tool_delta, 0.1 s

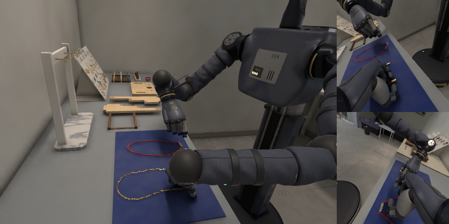R 82 372 623, 27 96 6, 22 -1 -97, 19, tips 17 23 106, 17 71 108, 7 43 74, -10 40 66, -21 39 59. L 100 448 429, 27 96 6, 23 0 -97, 10, tips 18 -30 107, 18 -65 108, 6 -44 74, -10 -40 66, -21 -40 59. Base. Camera 1249, 3 42 91, 100 -8 0

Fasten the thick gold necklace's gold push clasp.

R500500500500500500501t500500501i500499500m500500500r500500500l500500499 L500500500500500500494t500496499i500505500m500500500r500500499l500500500 B500500500
